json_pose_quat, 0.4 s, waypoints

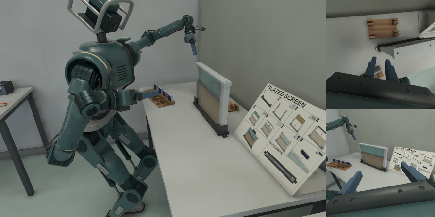R 301 -291 336, 60 79 -14, 79 -55 25, 110. L 433 452 329, 25 -19 -95, -4 -98 18, 26. Base. Camera 515 -971 608, -19 88 -43, 98 19 -5
{"right": {"position": [0.301, -0.291, 0.336], "rotation": [0.216, -0.628, -0.420, -0.618], "gripper": 0.110}, "left": {"position": [0.433, 0.452, 0.329], "rotation": [0.094, 0.988, -0.006, 0.125], "gripper": 0.026}, "base": [0.000, 0.000, 0.000]}

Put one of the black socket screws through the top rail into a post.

{"right": {"rotation": [0.215, -0.629, -0.420, -0.618]}, "left": {"position": [0.433, 0.452, 0.328], "rotation": [0.094, 0.988, -0.006, 0.124]}, "base": [0.057, -0.055, 0.194]}
